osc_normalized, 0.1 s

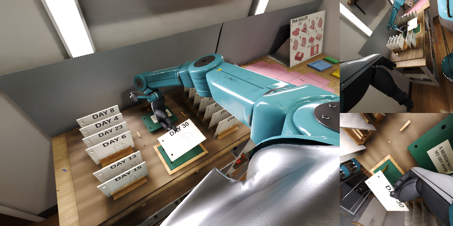R 371 -307 905, -100 4 -5, 5 -6 -100, 0, tips 16 42 124, 21 55 125, 4 53 124. L 361 330 1055, 0 0 -100, -49 87 0, 96, tips 15 12 123, 21 -106 124, 4 -106 125. Base. Head -42 48. Camera 117 -53 1389, 50 -45 -74, -67 -74 0

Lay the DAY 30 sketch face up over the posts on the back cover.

[0.003, -0.002, -0.016, 0.000, 0.000, 0.000, 0.99, 0.000, 0.000, 0.000, 0.000, 0.000, 0.000, 0.000, 0.000, 0.000, 0.000, 0.000, 0.000, 0.000, 0.000, 0.000, -1.00, 0.000, 0.000, 0.000, 0.000, 0.000, 0.000, 0.000, 0.000, 0.000, 0.000, 0.000, 0.000, 0.000, 0.000]
